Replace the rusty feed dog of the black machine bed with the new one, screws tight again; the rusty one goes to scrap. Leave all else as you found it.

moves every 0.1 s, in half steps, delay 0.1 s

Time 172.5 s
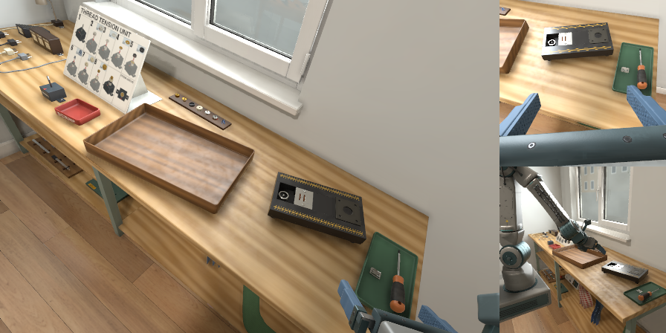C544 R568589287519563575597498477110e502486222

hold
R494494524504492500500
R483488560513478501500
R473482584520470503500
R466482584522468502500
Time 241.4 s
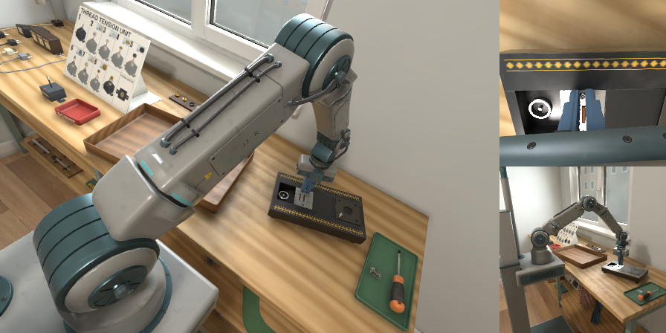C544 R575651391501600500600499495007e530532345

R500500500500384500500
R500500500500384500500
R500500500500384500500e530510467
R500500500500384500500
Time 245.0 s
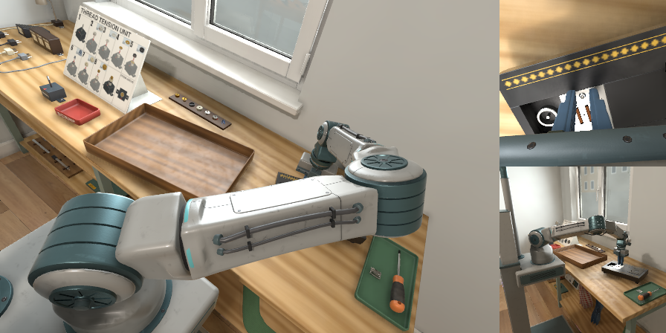C544 R575650391500600500591500459016e559559311

R500500500500582500500
R500500500500604500500
R498500501500608500500e492480512
R498500501500610500500
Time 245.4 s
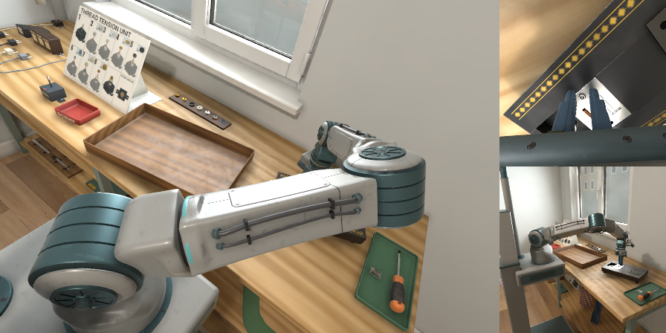C544 R576651391500600500553500416016e558556312

R499500498500610500500
R500498500500610500500e491480510
R500498500500608500500
R500500500500608500500
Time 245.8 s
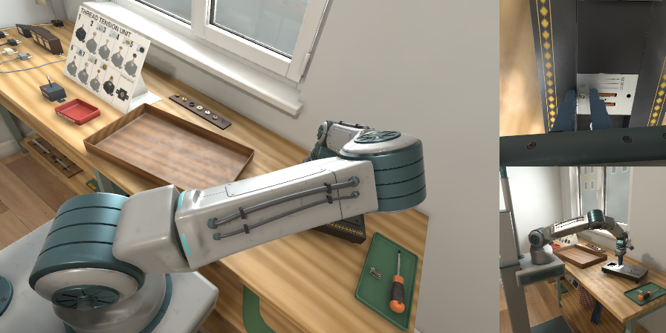C544 R575650391500600500478500402016e556552315

R500500500500608500500
R500500500500610500500e487478516
R500500500500610500500
R499500498500608500500
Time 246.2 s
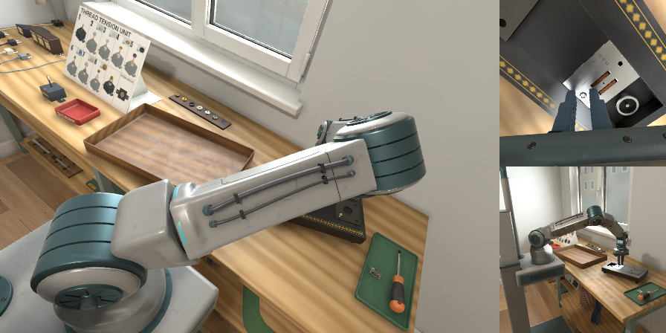C544 R575651391500600500416500446016e554547318

R498498501500608500500e484478519
R500500500500610500500
R500500500500610500500
R500500500500608500500
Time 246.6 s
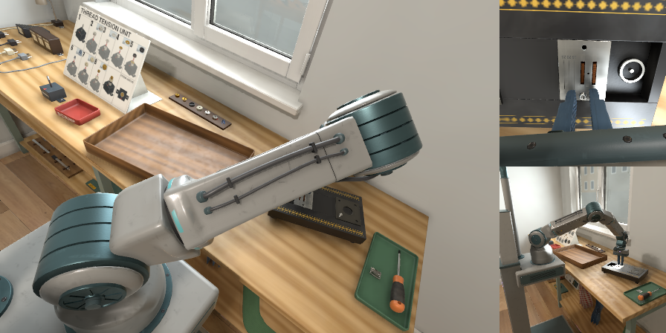C544 R575651391500600500402500521016e550543322

R500498500500608500500e481480523
R500500500500608500500
R500500500500608500500
R498500501500608500500
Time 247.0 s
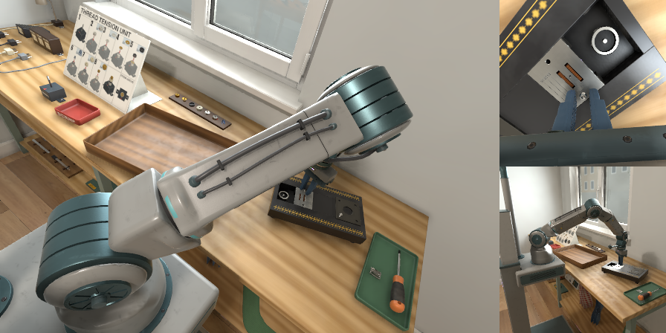C544 R575651391500600500445500584016e546538328

R500500500500610500500e479486523
R500498500502610499500
R499500498500608500500
R500500500500608500500
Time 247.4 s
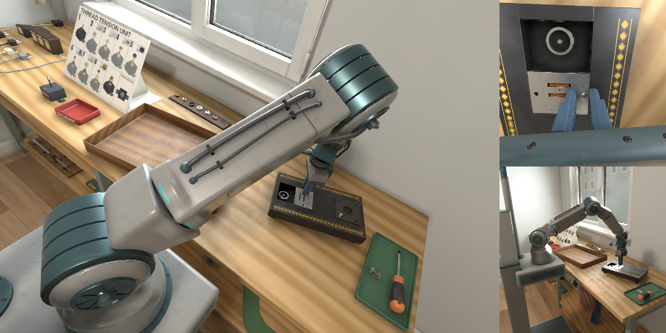C544 R575651391500600500511500599016e541535333

R500500500500608500500e476490527
R500500500500608500500
R500500500500608500500
R501498502500608500500
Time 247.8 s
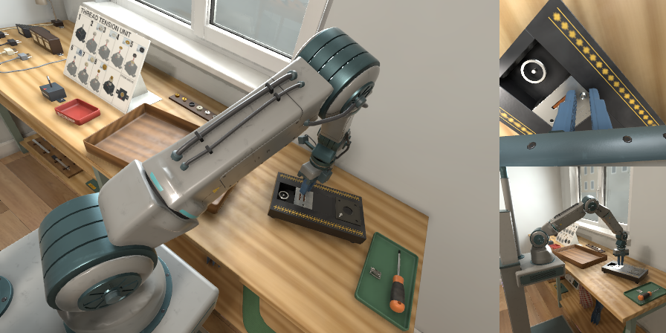C544 R575651391500600500583500555016e536533339

R500498500500608500500e476494527
R499500498500610500500
R499500498499602498500
R500500500499564498500
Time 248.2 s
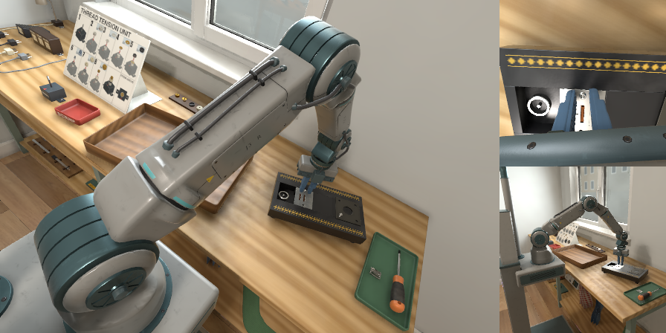C544 R575651391500600501598500481016e531532345

R501500502500524500500
R502502499500504500500
hold
hold
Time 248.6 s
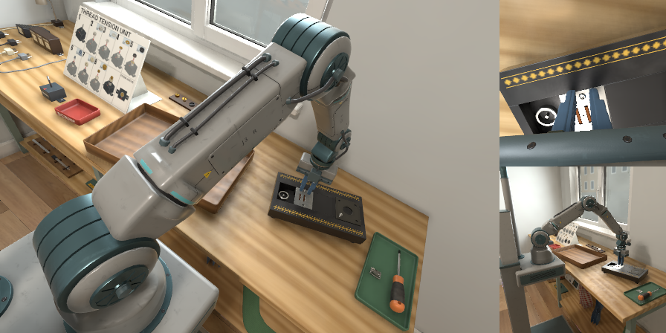C544 R575651391500600501592500462016e528532348

R500498500500500500484
hold
hold
hold
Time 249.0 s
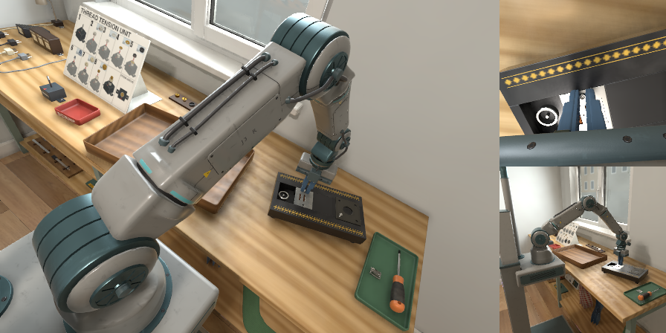C544 R575651391500600500592500462007e528532348

R498500501500492500500
R498500501500456500500e515500483
R498500501500416500500
R498500501500394500500
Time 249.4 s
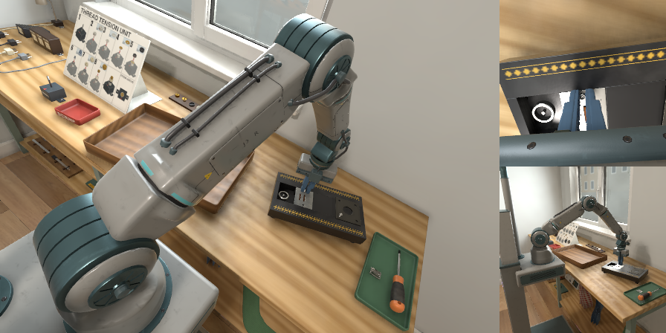C544 R575651391501600500598499481007e529532347

R497500499500390500500
R499500498500390500500
R499500498501390502500e531508464
R500500500498390501500
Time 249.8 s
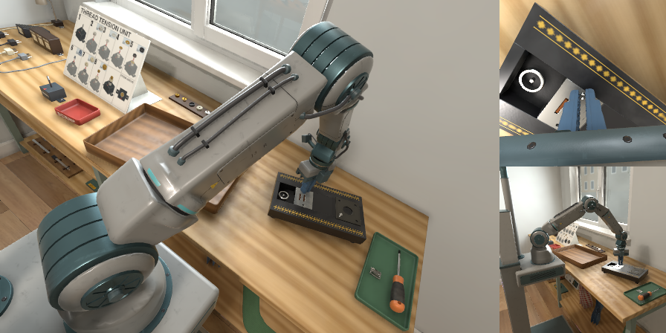C544 R575650391501600501582499557007e534532341

R500500500498390501500
R500500500500390500500e528512468
R500500500501392502500
R500500500501392502500
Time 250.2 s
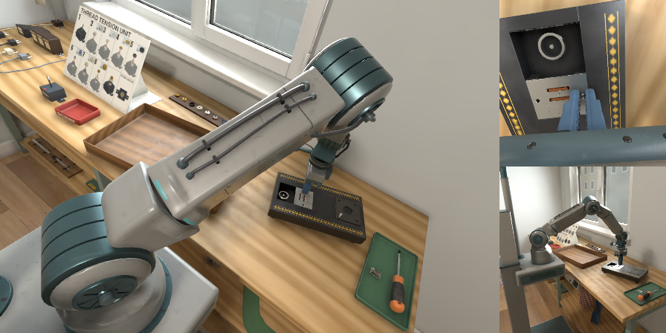C544 R575650391501600500518499598007e540534335

R500500500500390500500e526516468
R500500500500390500500
R500500500500390500500
R498500501500390500500
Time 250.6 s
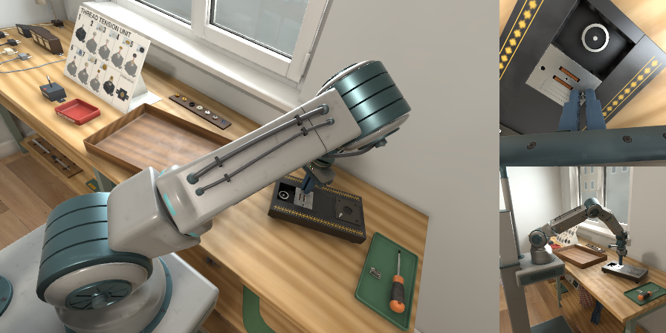C544 R575650391500600500443500582007e545537328

R498498501500390500500e521522472
R498498501500390500500
R498498501500390500500
R498500501500390500500e521524477
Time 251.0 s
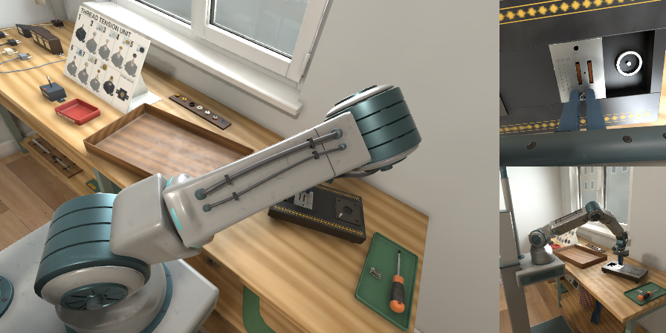C544 R575650391500600500402500517007e549542323

R498500501500390500500
R498500501500390500500
R498500501500390500500e515526479
R498500501500390500500
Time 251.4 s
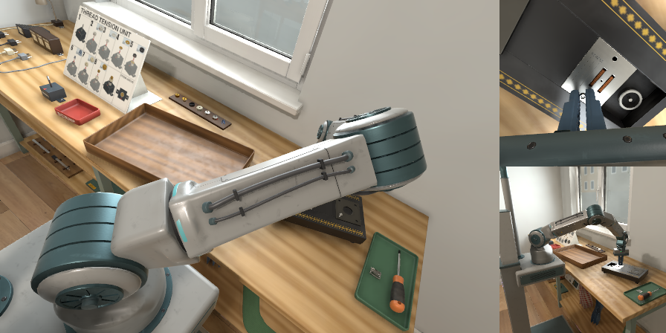C544 R575650391501600500418501442007e553546319

R498500501500390500500
R498500501500390500500e514526482
R498500501500390500500
R498498501501390502500
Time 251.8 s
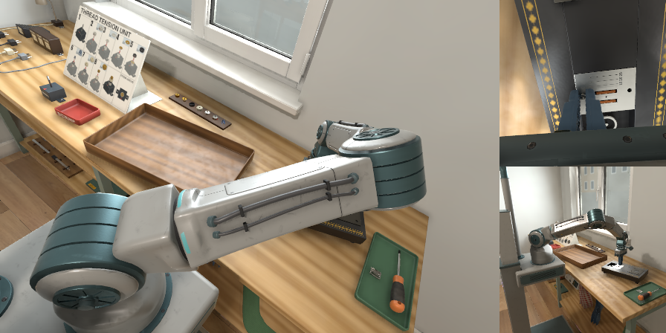C544 R575650391501600500483500401007e556551315

R498498501500390500500e511524485
R498498501500390500500
R498498501500390500500
R498498501498390501500e508524488
